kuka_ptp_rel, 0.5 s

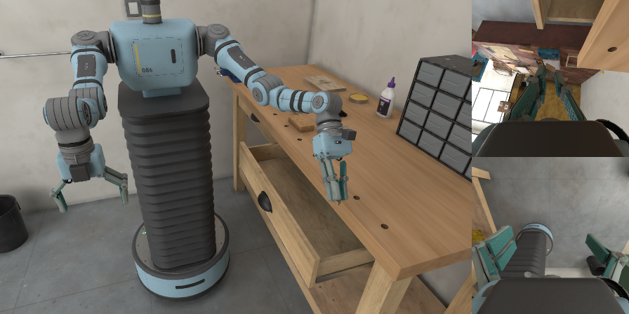R joints 69 0 45 0 -115 0, 553 -212 985, 0 0 -100, 0 -100 0, 120. L joints 62 20 42 32 -64 162, 686 348 989, 70 -15 -69, 6 99 -15, 16. Torso joints 351. Camera 1167 -61 1465, -80 25 -54, 29 96 0

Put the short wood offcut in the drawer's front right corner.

R: PTP_REL {A1 -0.51, A2 0.07, A3 0.31, A4 0.03, A5 0.19, A6 -0.05}
L: PTP_REL {A1 -0.27, A2 0.05, A3 -0.34, A4 0.23, A5 0.51, A6 -0.32}
L: GRIP(12.0)
SET_torso({t1 -43.8})
